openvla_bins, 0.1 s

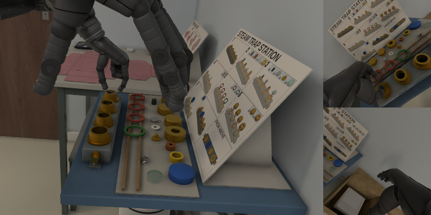R -49 -20 279, -11 91 41, 99 5 16, 96, tips 15 -12 123, 21 106 124, 4 106 125, -13 107 122, -28 104 102. L -139 -61 843, -11 91 41, -99 -11 -4, 15, tips 15 -26 124, 16 -69 125, 7 -43 70, -10 -41 62, -21 -40 56. Base. Camera 386, 11 -91 -41

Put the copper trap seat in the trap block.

128 128 128 128 128 128 255 128 128 128 128 128 128 128 128 128 128 128 128 128 128 128 138 133 117 127 133 130 54 128 128 128 128 128 128 128 128 128 128 128 128 128 128 128 128 128 128
